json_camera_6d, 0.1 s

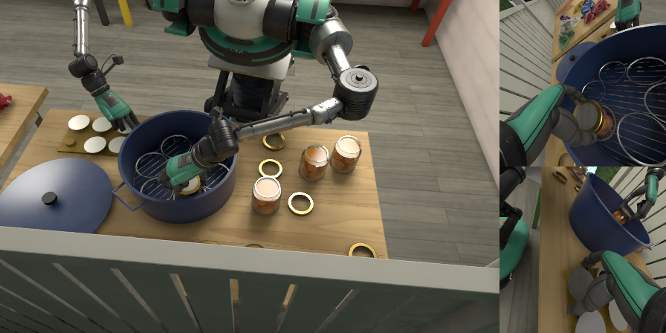R -396 -130 1120, -2 59 81, 77 53 -36, 86, tips 15 -4 125, 24 98 126, 6 98 125, -10 40 66, -22 39 59. L -163 42 888, -2 57 82, 100 -2 4, 65, tips 16 -5 125, 24 -86 125, 6 -85 125, -10 -43 56, -22 -42 51. Base. Camera 854, 2 -59 -81
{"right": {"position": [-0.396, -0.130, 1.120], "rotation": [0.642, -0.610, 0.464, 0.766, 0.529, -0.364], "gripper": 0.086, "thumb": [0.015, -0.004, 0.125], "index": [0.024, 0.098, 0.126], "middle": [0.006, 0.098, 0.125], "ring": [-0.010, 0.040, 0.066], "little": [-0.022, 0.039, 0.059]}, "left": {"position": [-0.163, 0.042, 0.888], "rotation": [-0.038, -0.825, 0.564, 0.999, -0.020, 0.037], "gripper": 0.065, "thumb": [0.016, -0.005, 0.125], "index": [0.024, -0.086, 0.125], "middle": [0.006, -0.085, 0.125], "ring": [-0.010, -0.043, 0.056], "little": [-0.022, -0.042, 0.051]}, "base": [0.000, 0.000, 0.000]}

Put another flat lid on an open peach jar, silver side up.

{"right": {"position": [-0.396, -0.130, 1.120], "rotation": [0.642, -0.610, 0.464, 0.766, 0.529, -0.365], "gripper": 0.068, "thumb": [0.015, 0.007, 0.125], "index": [0.024, 0.087, 0.126], "middle": [0.006, 0.086, 0.125], "ring": [-0.010, 0.040, 0.065], "little": [-0.021, 0.039, 0.059]}, "left": {"position": [-0.163, 0.042, 0.889], "rotation": [-0.038, -0.825, 0.564, 0.999, -0.023, 0.033], "gripper": 0.053, "thumb": [0.016, -0.004, 0.125], "index": [0.024, -0.087, 0.125], "middle": [0.006, -0.086, 0.125], "ring": [-0.010, -0.043, 0.056], "little": [-0.021, -0.041, 0.052]}, "base": [0.000, 0.000, 0.000]}
